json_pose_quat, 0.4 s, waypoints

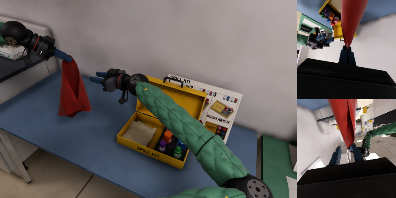R 684 -25 1166, 4 99 -14, -100 4 -1, 34. L 686 110 1215, 52 -64 -56, 78 63 0, 2. Base. Camera 84 -507 1634, 74 29 -61, 41 -91 6
{"right": {"position": [0.684, -0.025, 1.166], "rotation": [0.473, -0.526, 0.543, 0.452], "gripper": 0.034}, "left": {"position": [0.686, 0.110, 1.215], "rotation": [0.421, 0.380, 0.799, -0.201], "gripper": 0.002}, "base": [0.000, 0.000, 0.000]}

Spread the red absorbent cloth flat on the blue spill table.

{"right": {"rotation": [0.473, -0.526, 0.543, 0.453]}, "left": {"position": [0.686, 0.111, 1.215], "rotation": [0.434, 0.322, 0.824, -0.170], "gripper": 0.000}}
